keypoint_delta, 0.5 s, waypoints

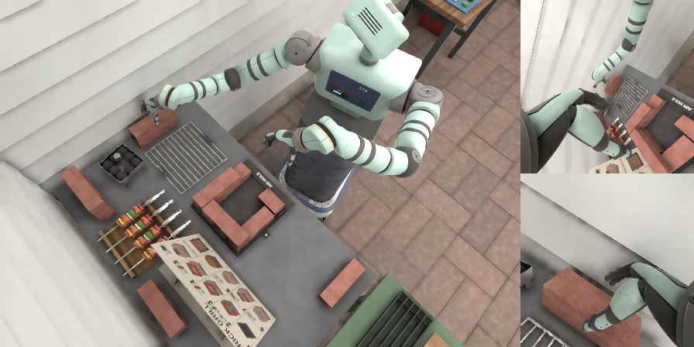R -378 1170 786, -22 95 -21, -68 0 73, 72, tips 13 -3 105, 20 82 106, 6 81 105. L 104 864 466, -18 96 -21, 71 -2 -71, 72, tips 13 3 105, 20 -81 105, 6 -82 105. Base. Camera 1295, 5 91 42, 100 -6 0

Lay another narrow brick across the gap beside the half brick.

R500517502503500496497500502t500501500i500500500m500499500 L501500500502500497496500503t500500500i500500500m500500500 B500499501
